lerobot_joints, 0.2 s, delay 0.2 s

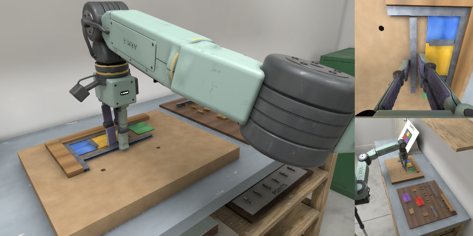R joints -84 102 79 82 79 99 -91, 657 380 52, 5 0 -100, 100 1 5, 18. Torso joints 597. Base. Camera 174 593 313, 73 -57 -39, -62 -78 -3
{"j1.pos": -84.4, "j2.pos": 102.0, "j3.pos": 79.3, "j4.pos": 82.3, "j5.pos": 79.3, "j6.pos": 99.2, "j7.pos": -90.6, "grip.pos": 15, "t1.pos": 596.6, "forward.pos": 0.0, "left.pos": 0.0, "turn_left.pos": 0.0}

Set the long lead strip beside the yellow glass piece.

{"j1.pos": -88.0, "j2.pos": 100.2, "j3.pos": 77.0, "j4.pos": 86.7, "j5.pos": 80.5, "j6.pos": 94.0, "j7.pos": -91.5, "grip.pos": 15, "t1.pos": 596.6, "forward.pos": -0.1, "left.pos": 0.1, "turn_left.pos": 0.0}
